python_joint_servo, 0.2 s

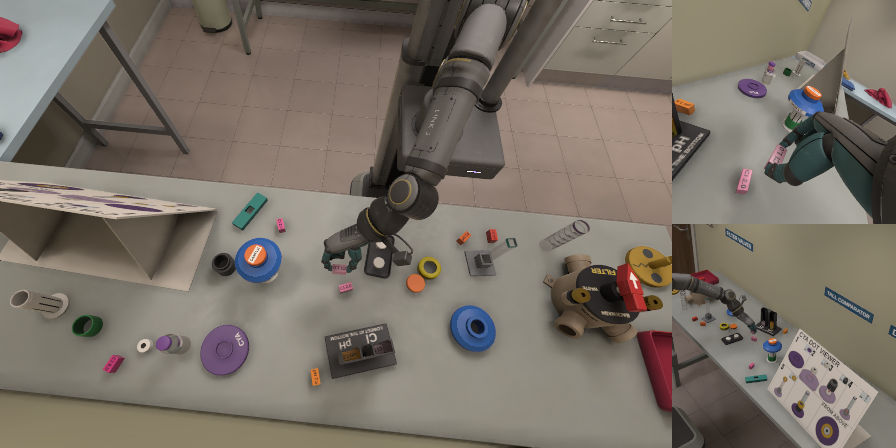R joints 22 25 3 96 -50 39 110, 536 -247 91, 33 1 -94, 2 -100 0, 14, tips 13 21 104, 13 57 105, 5 38 53. Torso joints 499. Base. Camera 710 -254 680, -42 -1 -91, -9 100 3
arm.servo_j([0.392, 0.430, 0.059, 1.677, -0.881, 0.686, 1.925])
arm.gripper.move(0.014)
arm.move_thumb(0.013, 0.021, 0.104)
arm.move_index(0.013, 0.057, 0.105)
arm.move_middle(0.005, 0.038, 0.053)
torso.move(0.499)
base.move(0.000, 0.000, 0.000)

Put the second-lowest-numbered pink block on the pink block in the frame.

arm.servo_j([0.362, 0.527, 0.137, 1.410, -0.794, 0.810, 1.746])
arm.gripper.move(0.000)
arm.move_thumb(0.014, 0.035, 0.101)
arm.move_index(0.015, 0.043, 0.101)
